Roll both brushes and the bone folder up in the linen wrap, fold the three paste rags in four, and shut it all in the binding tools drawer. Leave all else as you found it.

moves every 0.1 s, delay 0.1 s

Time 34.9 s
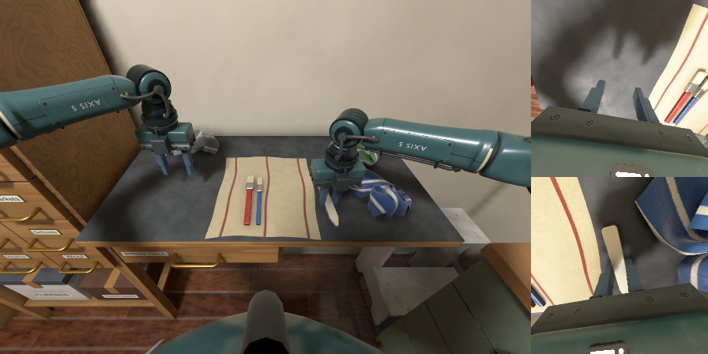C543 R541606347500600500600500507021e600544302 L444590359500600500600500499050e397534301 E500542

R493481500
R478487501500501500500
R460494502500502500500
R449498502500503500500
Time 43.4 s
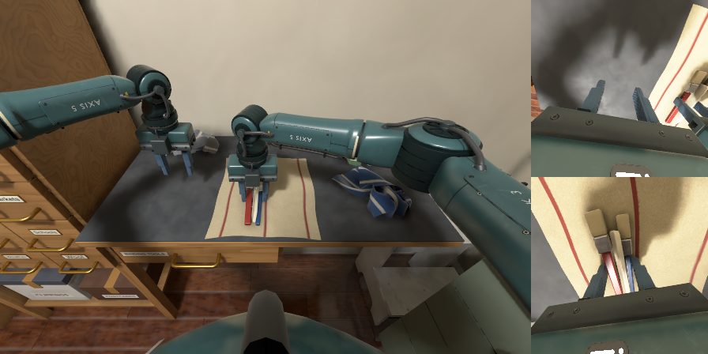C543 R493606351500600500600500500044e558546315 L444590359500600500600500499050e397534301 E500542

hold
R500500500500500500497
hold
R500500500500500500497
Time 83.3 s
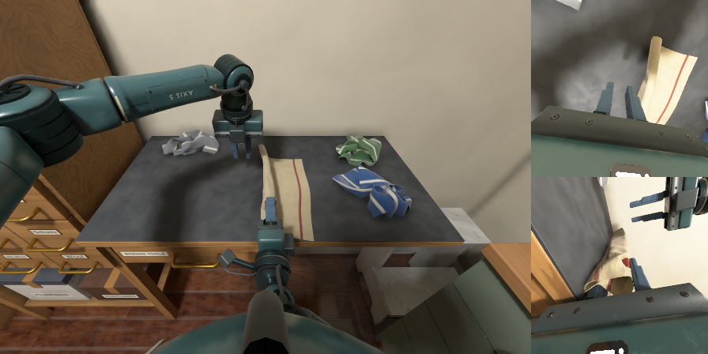C543 R503597338501500600500400500035e566616248 L485586371500598517600500500022e426533314 E500542

R503499500500500518500
R503500500500500518500
R502499500500500518500e503499501
R502499500500500518500
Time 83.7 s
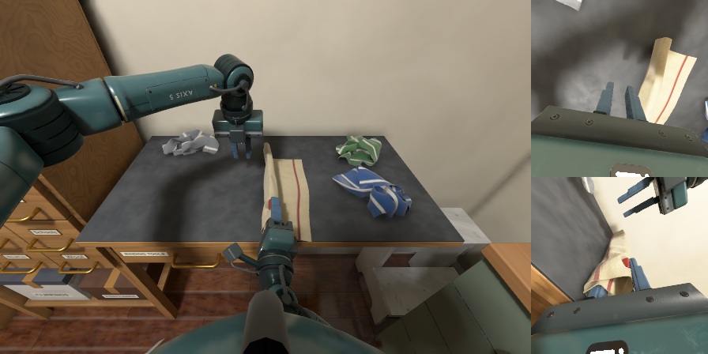C543 R504597338500500600526404500035e566616246 L485586371500598517600500500022e426533314 E500542

R502500500501500518500
R502501500501500517500
R502500500500500510500
R501500500500500504500
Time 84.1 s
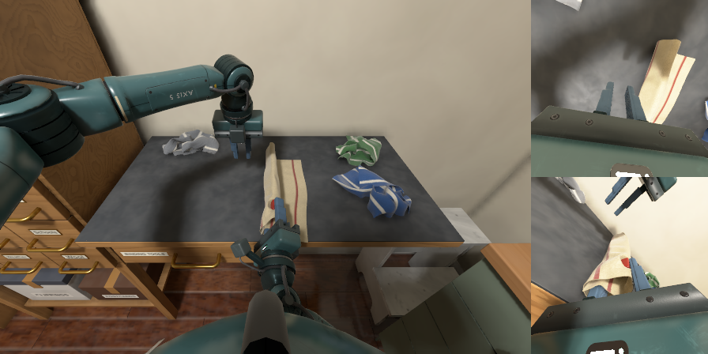C543 R505597338500500600549413500035e567616245 L485586371500598517600500500022e426533314 E500542

hold
hold
hold
hold
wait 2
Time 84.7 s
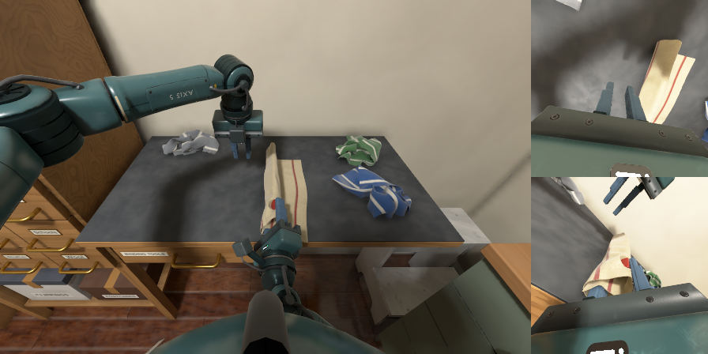C543 R505597338500500600550413500035e567616244 L485586371500598517600500500022e426533314 E500542

hold
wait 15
R501500500500500507500e504499506
R502501500500500515500
R503501500500500518500
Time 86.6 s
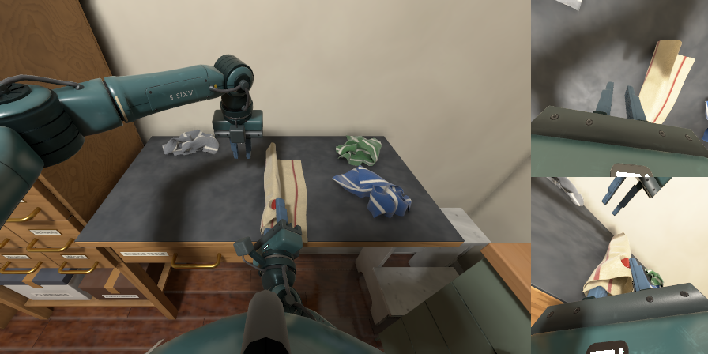C543 R506597338500500600556417500035e568616245 L485586371500598517600500500022e426533314 E500542

R503502500500501518500
R503502500500501518500e501500497
R502502500501500518500e505499501
R503502500501500518500
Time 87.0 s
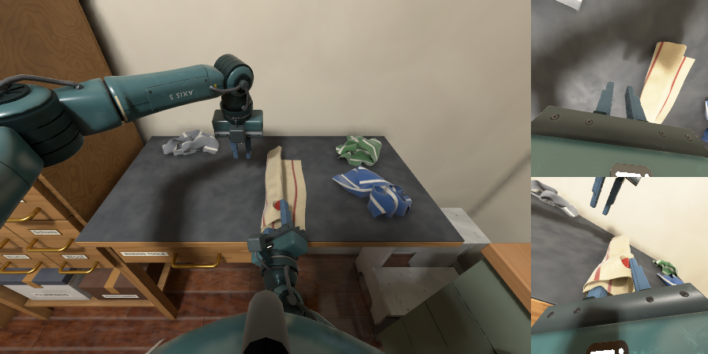C543 R507598338501500600575434500035e568616244 L485586371500598517600500500022e426533314 E500542

R503503500500500518500
R502504500500500518500
R502504500500500518500e502500497
R503504500500500518500e505499502
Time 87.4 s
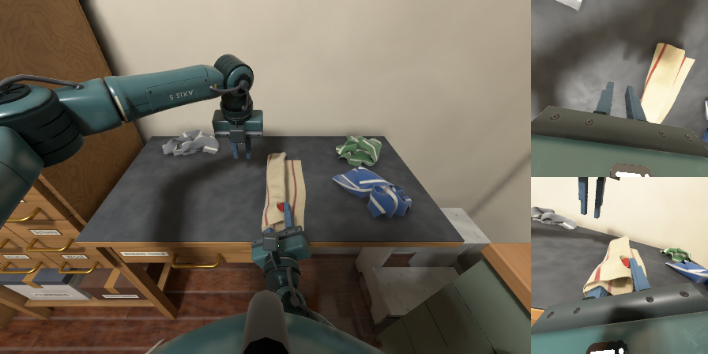C543 R508599338500500600590456500035e568616242 L485586371500598518600500500022e426533314 E500542

R503502500500500518500e505500501
R503501500501500518500
R503501499501501518500
R502500499500501518500
